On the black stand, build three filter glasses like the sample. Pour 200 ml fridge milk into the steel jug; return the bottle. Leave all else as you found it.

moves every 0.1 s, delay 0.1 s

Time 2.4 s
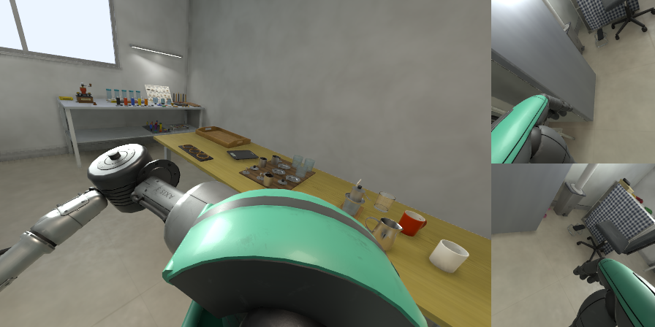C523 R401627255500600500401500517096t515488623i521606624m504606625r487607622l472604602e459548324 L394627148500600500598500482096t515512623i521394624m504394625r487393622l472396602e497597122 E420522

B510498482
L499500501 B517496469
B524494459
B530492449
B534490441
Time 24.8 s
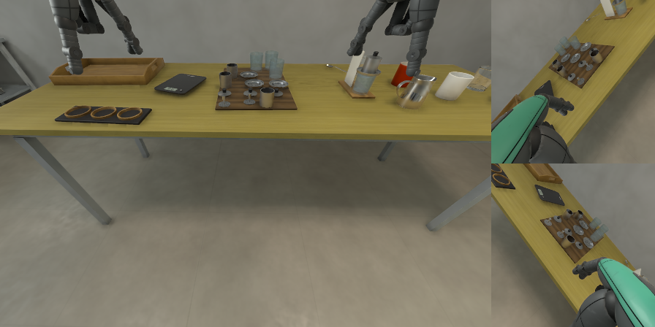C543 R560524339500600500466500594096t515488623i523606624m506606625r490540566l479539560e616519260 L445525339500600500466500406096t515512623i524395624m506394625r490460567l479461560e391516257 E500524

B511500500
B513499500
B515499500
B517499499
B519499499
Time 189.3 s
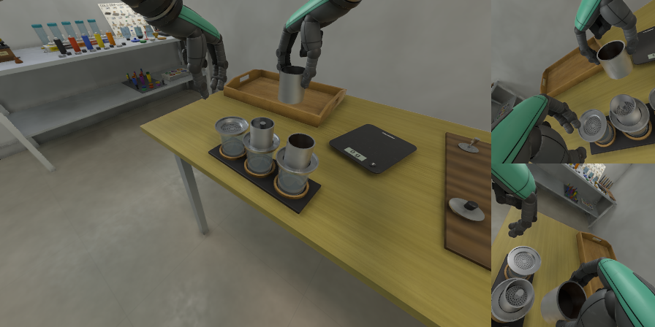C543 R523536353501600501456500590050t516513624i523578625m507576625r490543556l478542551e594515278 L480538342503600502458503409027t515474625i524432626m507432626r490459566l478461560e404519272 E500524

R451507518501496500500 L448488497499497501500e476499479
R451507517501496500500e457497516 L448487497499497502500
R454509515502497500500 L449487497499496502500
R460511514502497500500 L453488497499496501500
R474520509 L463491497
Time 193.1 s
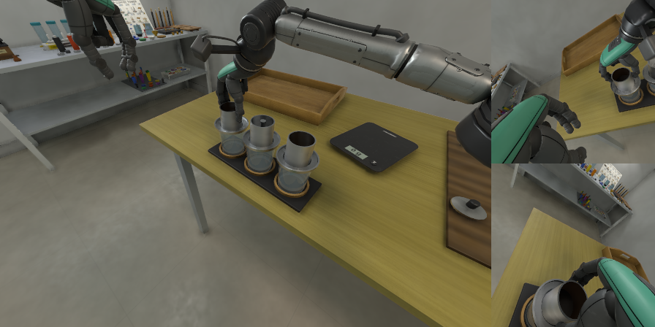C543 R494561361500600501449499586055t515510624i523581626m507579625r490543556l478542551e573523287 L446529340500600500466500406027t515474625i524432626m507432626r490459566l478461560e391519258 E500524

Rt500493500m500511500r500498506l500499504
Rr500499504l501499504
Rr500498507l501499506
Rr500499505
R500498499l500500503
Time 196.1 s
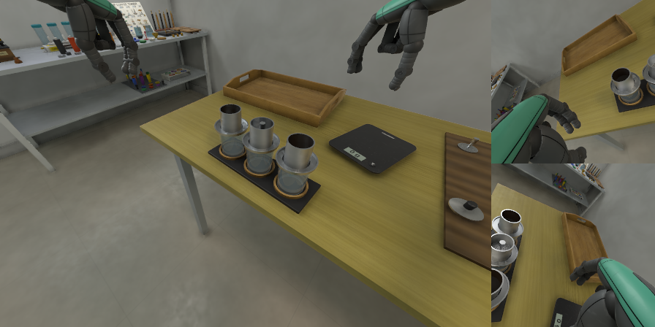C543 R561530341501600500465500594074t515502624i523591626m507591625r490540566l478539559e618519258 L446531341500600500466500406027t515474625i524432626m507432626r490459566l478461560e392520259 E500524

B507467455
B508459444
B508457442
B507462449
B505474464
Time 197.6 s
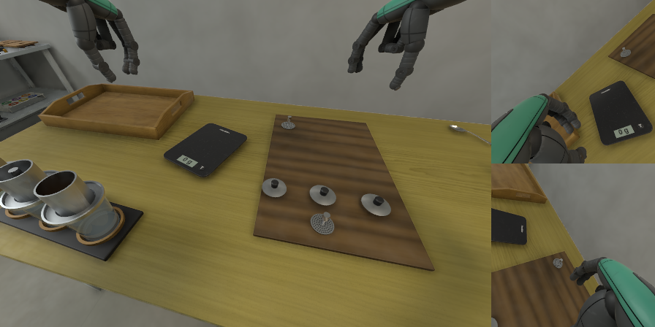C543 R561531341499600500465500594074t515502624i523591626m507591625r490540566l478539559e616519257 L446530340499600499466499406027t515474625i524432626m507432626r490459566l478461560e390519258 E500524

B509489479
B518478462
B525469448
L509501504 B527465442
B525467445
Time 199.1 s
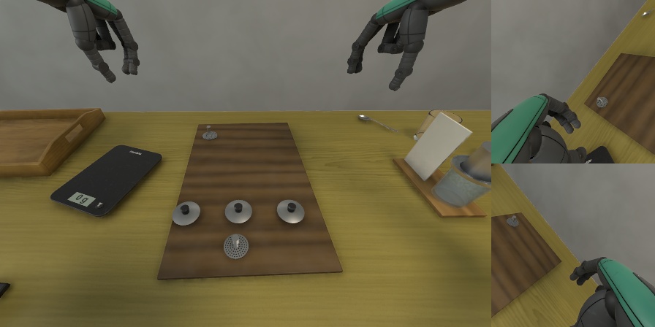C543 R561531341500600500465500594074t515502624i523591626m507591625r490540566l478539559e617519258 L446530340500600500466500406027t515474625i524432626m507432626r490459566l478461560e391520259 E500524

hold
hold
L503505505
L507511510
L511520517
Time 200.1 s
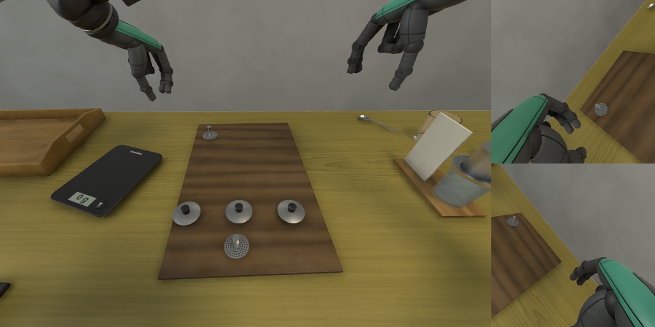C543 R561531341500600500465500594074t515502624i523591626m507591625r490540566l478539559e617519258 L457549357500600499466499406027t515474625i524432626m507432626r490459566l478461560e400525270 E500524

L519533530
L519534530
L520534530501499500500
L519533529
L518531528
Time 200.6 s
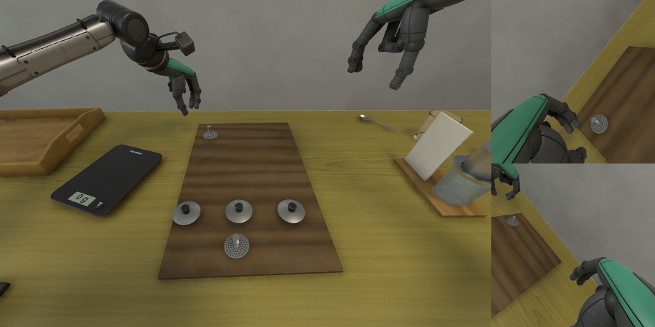C543 R561530340500600500465500594074t515502624i523591626m507591625r490540566l478539559e617519258 L467567372500600499467499406027t515474625i524432626m507432626r490459566l478461560e413530280 E500524

L516529526
L513522520
L509515513
L505506507
L501502502
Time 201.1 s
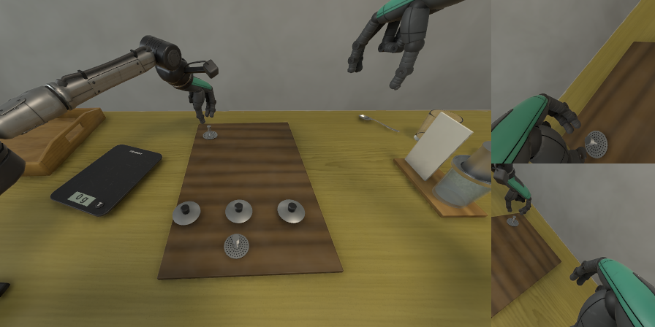C543 R561530340500600500465500594074t515502624i523591626m507591625r490540566l478539559e617519258 L473577382500600499467499406027t515474625i524432626m507432626r490459566l478461560e425534285 E500524

hold
hold
L500507498
L501514497e496503498
L500518498
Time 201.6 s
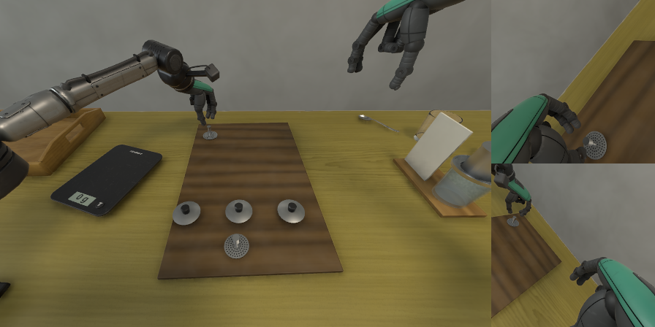C543 R561530341500600500465500594074t515502624i523591626m507591625r490540566l478539559e617519258 L473581381500600500467500406027t515474625i524432626m507432626r490459566l478461560e424535285 E500524

L500515500
L500510499
hold
L500500500
hold
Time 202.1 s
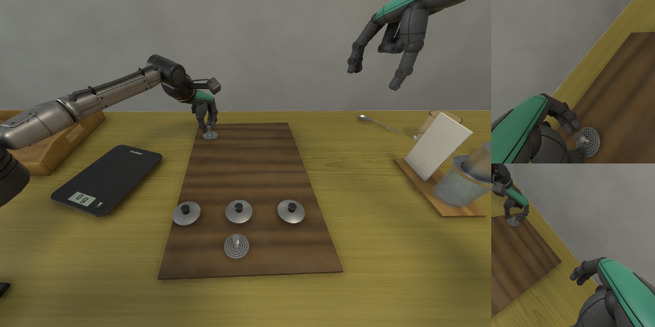C543 R561530341500600500465500594074t515502624i523591626m507591625r490540566l478539559e617519258 L473585381500600500467500406027t515474625i524432626m507432626r490459566l478461560e424537284 E500524

hold
Lt500495500i500504500m500504500
Lt500493500i500506500m500506500
Li500506500
Lt500494500i500507500m500506500
Lt500495500i500506500m500506500
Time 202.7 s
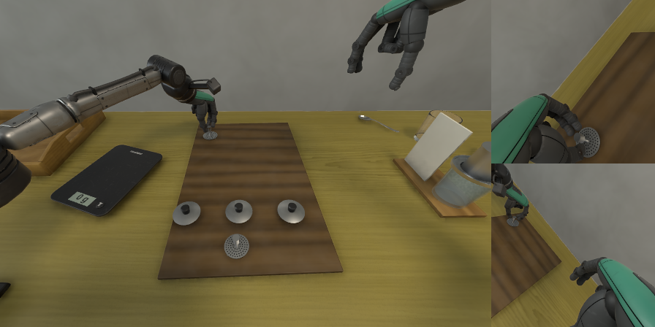C543 R561530341500600500465500594074t515502624i523591626m507591625r490540566l478539559e617519258 L473585381500600500467500406015t515468625i524438626m507438626r490459566l478461560e424537285 E500524

Lt500495500i500507500m500506500
Lt500494499i500507499m500506499
Lt500499499i500502499m500506499
Lt501496498i499504498m499502499
Lt502491497i499505498m499502499r500500499l501500499
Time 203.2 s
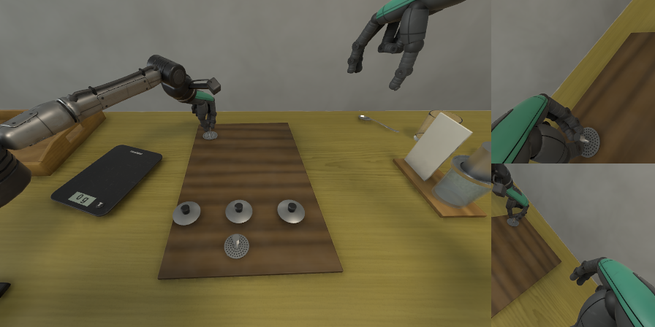C543 R561530341500600500465500594074t515502624i523591626m507591625r490540566l478539559e617519258 L473585381500600500467500406006t514466625i524443626m507446625r490459566l478461560e424537285 E500524

Lt502488497i499506499r500500497l501500497
Li499506498
Lt501491498i498508498m500502499r500500497
Li498508497r500500497l501500498
Lt502492498l501500498
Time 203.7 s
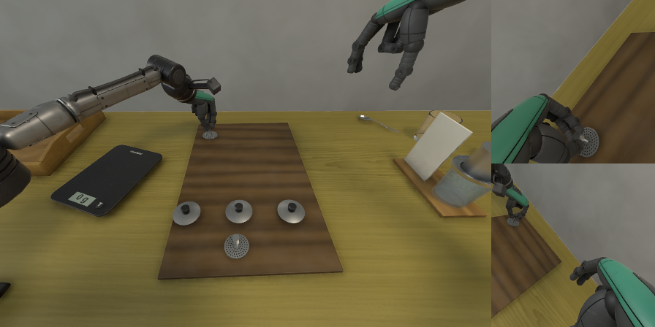C543 R561530341500600500465500594074t515502624i523591626m507591625r490540566l478539559e617519258 L473585381500600500467500406003t514463624i525443626m506446625r490460563l479461557e424537285 E500524

hold
Lr500500497l500500498
R499500499t500503500i500498500m500497500 L500498499
R494504495500498500500t500509500i500493500m500492500 L500494499
R488508490500496500500t500512500i500489500m500488500 L500488500r500499498l500499498
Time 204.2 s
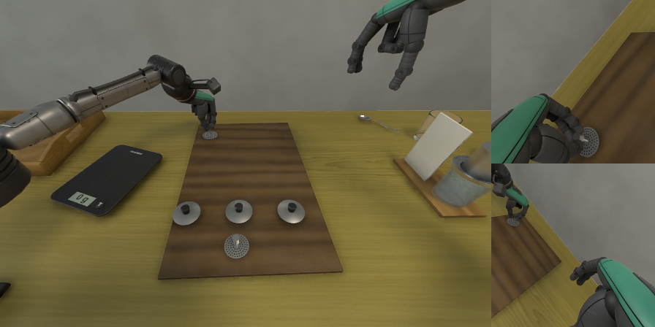C543 R561531340500600500465500594072t515503624i523591626m507590625r490540566l478539559e617519258 L473585381500600500467500406003t514463625i525443626m506446625r490460559l479461554e423537284 E500524

R480514483500494500500t500512500i500489500m500488500 L500480499
R473520477500491500500t500511500i500489500m500488500 L498474497
R468524473500489500500t500510500i500488500m500488500 L492468488
R467525472500489500500t500509500i500489500m500495500 L486465478t503491497r500499499l500499499
R465525471500489500500t500502500i500494500m500495500 L481464472e467484483
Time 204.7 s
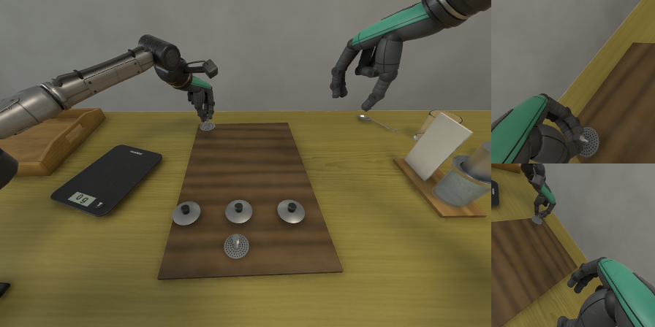C543 R548541329500600500451500587037t515520624i523573626m507571625r490540566l478539559e619523256 L471573378500600500467500406003t514463625i525443626m506446625r490459558l479460552e417532282 E500524

R465525471500489500500t500503500i500497500 L479465469500500500500t504490497i497509497e467484481
R466525472499489500500t500500499i500498500m500498500 L478465468t504489496m500503498r499499499
R466525472499489500500t500506499i500496499m500497499r500500499l500500499e497502505 L478465468t504488496i497510496
R466525472500489501500t500499500i500499500m500499500r500500501l501500500 L479465468r500499499
R466525472500489501500t500504499i500498499m500497499r500500499 L479465467m500502499
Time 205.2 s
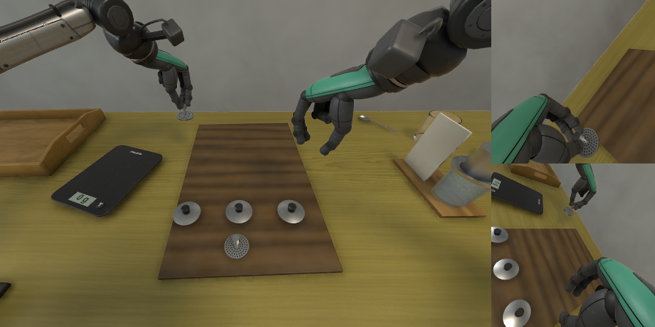C543 R531553316501600500436501577028t515524624i523567625m507568625r490540566l478539559e619525257 L461556364500600501467501406003t515463624i524443626m506447624r490458556l478459551e404526274 E500524

R466526472500489500500t500500501i500502500m500501500r500500501l500500501 L479465467
R466525472500489500500 L479466468499501500500
R466525472500489500500 L479467470
R466525472500489500500e485504518 L481470472
R467524473500489500500 L486476478e489492484
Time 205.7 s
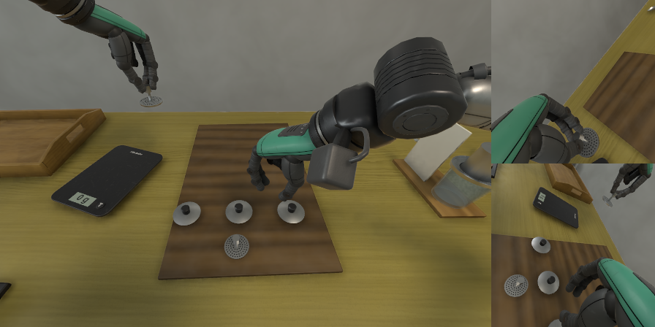C543 R511568299501600500421500561027t515526625i523568625m507568625r490540566l478539560e612529266 L449536346500600501467501406003t515463624i524443626m506447624r490457556l478459551e392522261 E500524

R470522475500490501500 L490483485
R477517481500492501500 L495491492t503490497i498510497m500501500
R485512487500495500500 Lt502492498i498509497
R492506493500498500500
hold
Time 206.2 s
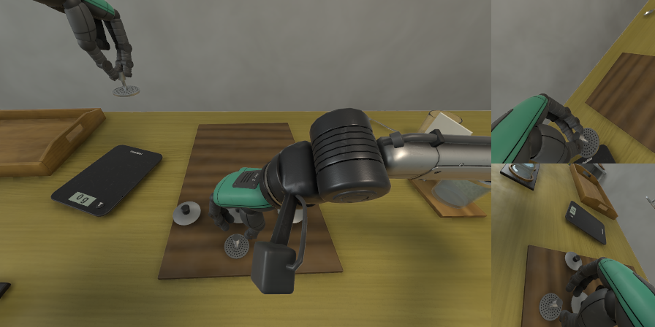C543 R499578289501600500413500549027t515526625i523568625m507568625r490540566l478539560e605531273 L446530340500600500467500406003t514463624i524443626m506446625r490457556l478459551e390520258 E500524

Lm500501500
hold
hold
hold
R502506502
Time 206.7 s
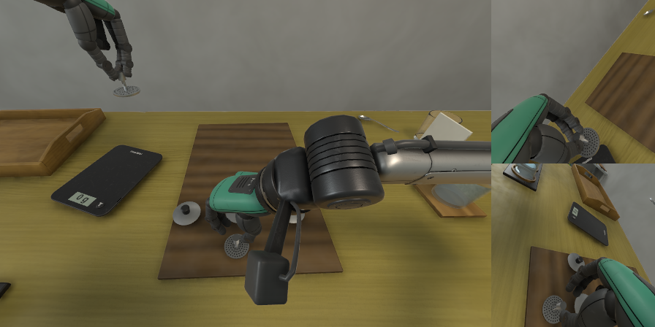C543 R498578288500600500413500549027t515526625i523568625m507568625r490540566l478539560e605531273 L446530340500600500467500406003t514463625i524443626m506446625r490457556l478459551e390520258 E500524

R503512503
R502515503
R501515501
R500509500
hold
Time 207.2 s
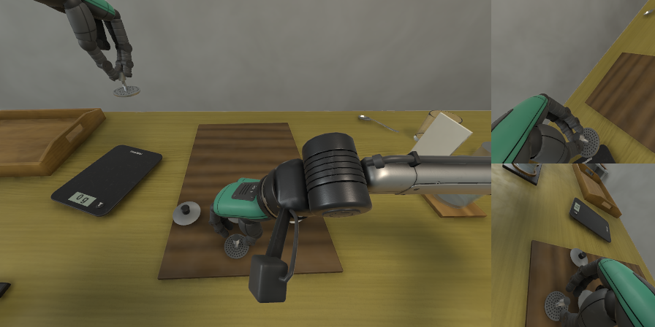C543 R499584289500600500413500549027t515526625i523568625m507568625r490540566l478539560e606535272 L446530340500600500467500406003t514463625i524443626m506446625r490457556l478459551e390520258 E500524

R500500499
hold
Rt500504499i500498500m500498500
Rt500506499i500496500m500496500
Rt500506500m500496500
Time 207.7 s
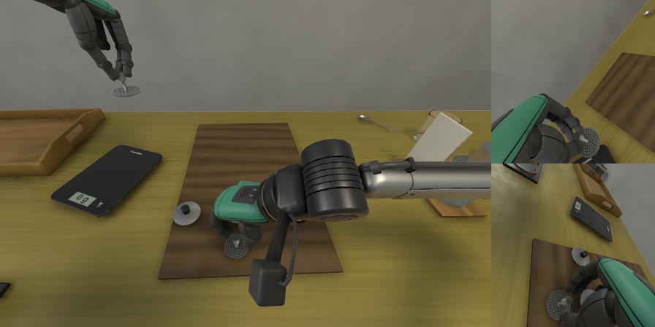C543 R499584289500600500413500549023t515529624i523566625m507566625r490540566l478539560e606535272 L446530340500600500467500406003t514463625i524443626m506446625r490457556l478459551e390520258 E500524

Ri500496500m500496500
Rt500503500i500496500m500496500
Rt500504500i500496500m500496500
Rt500504500i500496500m500496500
Rt500504500i500496500m500495500
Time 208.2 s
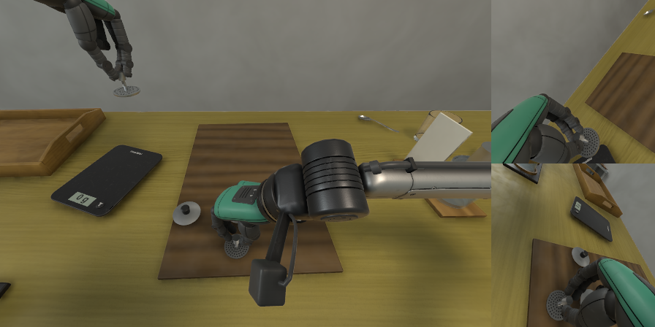C543 R499584289500600500413500549012t515534624i523561625m507561625r490540566l478539560e606535272 L446530340500600500467500406003t514463625i524443626m506446625r490457556l478459551e390520258 E500524

Rt500504500i500496500
Rt500499500i500501500m500495500
Rt500499500i500501500m500495500
Rm500495500
Rt500503500i500499500m499500500
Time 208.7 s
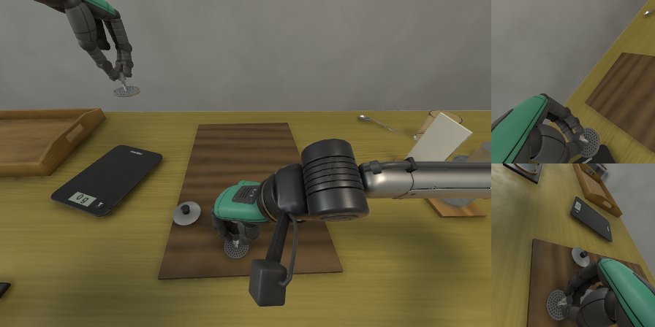C543 R499584289500600500413500549008t515534625i524560626m507553625r490540566l478539560e606535272 L446530340500600500467500406003t514463625i524443626m506446625r490457556l478459551e390520258 E500524

Rt500508498i500496499m499499499r500500498l501500499
Rr500500497l501500497
Ri499495499
Rt502505499r500500497
Rm500499500r500500497l500500498
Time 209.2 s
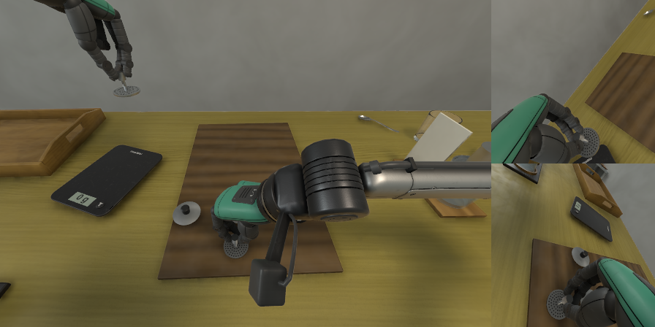C543 R499584289500600500413500549004t514538624i524560626m506553625r490540563l479539557e606535272 L446530340500600500467500406003t514463625i524443626m506446625r490457556l478459551e390520258 E500524

Ri499495498l500500498
R500499500t502506498r500501497l500500498
R500494500m500499499l500501498
R500487500
R500479500e500487500
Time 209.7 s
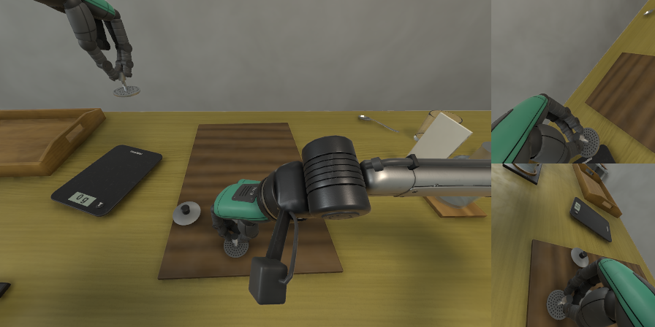C543 R499582289500600500413500549003t514538624i524560626m506551624r490541560l479540554e606534272 L446530340500600500467500406003t514463625i524443626m506446625r490457556l478459551e390520258 E500524

R502472501t502505499i499494498r499501499
R510468508500503500500
R520467516499506500500
R529470523499509500500
R534474528500511500500
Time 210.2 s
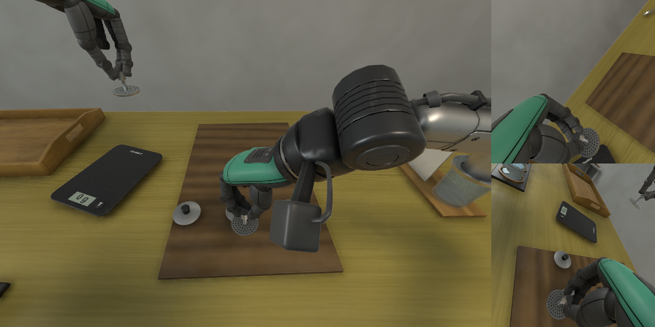C543 R507566296500600500417500556003t514537624i524559625m506551624r490542559l478541554e611527267 L446530340500600500467500406003t514463625i524443626m506446625r490457556l478459551e390519258 E500524

R536476529500512500500
R536476529500512500500e514493482
R536475530500512500500e512493484
R536475530500512500500e508495488
R536476529500512499500l500500499e506496491
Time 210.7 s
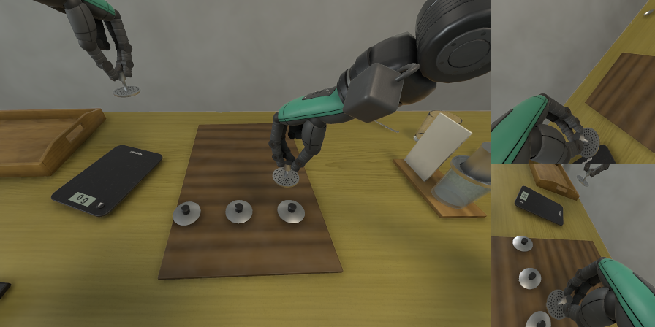C543 R526553312499600500431500573003t514537624i524559625m506551624r490542559l478541554e618525259 L446531340500600500467500406003t514463625i524443626m506446625r490457556l478459551e390520258 E500524

R536476529500512499500t503506498e504494493
R536475529500512500500e503494494
R536476529500512500500
R535475530501512499500
R535477529500512499500i499493498r500501499
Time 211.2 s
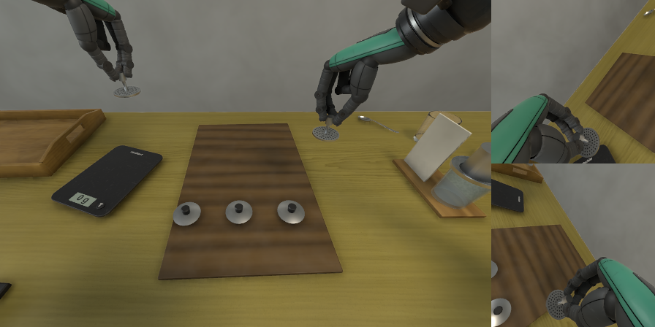C543 R543542326499600499447500585003t515538624i524560626m506551624r490542559l478541553e619523256 L446531340500600500467500406003t514463625i524443626m506446625r490457556l478459551e390520258 E500524

R534477528500511500500t502508498m500499500r500501498l501501499
R532478526501510500500
R525482520501508500500i498492498r500501498l500501499
R517488514500506499500t503509497m500499499
R509494507i498491497m500498499l500500499
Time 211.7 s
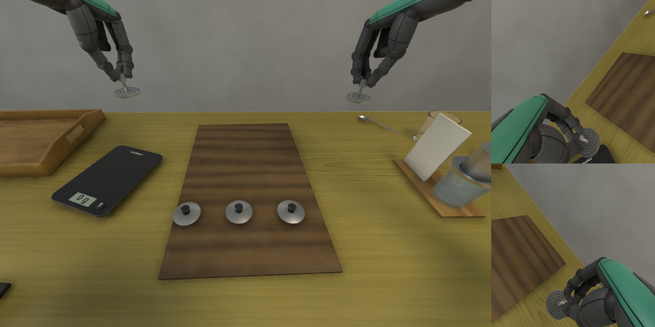C543 R560531340500600499464501593002t515538624i524560626m506550624r490543557l478542552e617520259 L446531340500600500467500406003t514463625i524443626m506446625r490457556l478459551e390520258 E500524

Rt503510497i498490497
hold
hold
B498502502
B494510508
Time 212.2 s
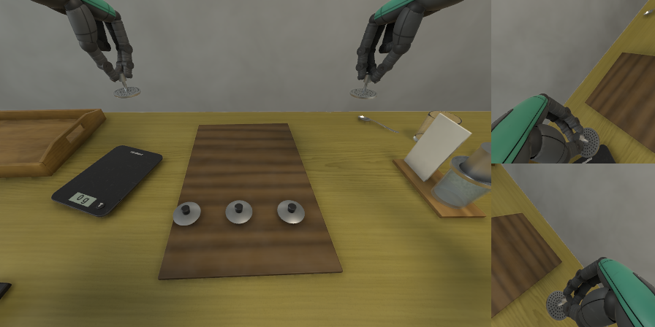C543 R561531341500600499465501594001t515538624i524559626m506549623r490543556l478542551e617520259 L446531340500600500467500406003t514463625i524443626m506446625r490457556l478459551e390520258 E500524

B487520515
B480530523
L494499497501500499500 B475537529
B472541532
B472541532
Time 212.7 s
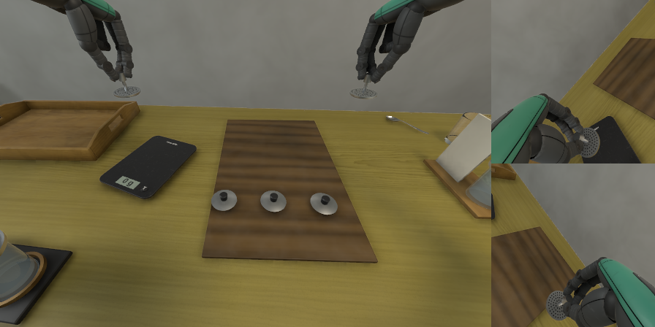C543 R561531341500600499465501594001t515538624i524559626m506549623r490543556l478542551e620520259 L446531340500600500467500406003t514463625i524443626m506446625r490457556l478459551e394520261 E500524

B473539531
B477534527
B482527522
B488518514
R503501502500500501500t504510497i498490496 B495508507
